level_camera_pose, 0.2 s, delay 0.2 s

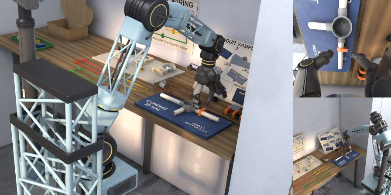R 296 820 1704, -1 100 -1, 69 2 72, 49, tips 0 -37 176, 30 122 159, 0 35 178, -30 122 159. Base. Camera 896, 2 43 90, 100 -5 0
R574705676499600499569502572049t500500500i500500500m500500500r500500500 B500500500

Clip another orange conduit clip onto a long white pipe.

R581703676507600505569492572049i500504497m500500499r500502498
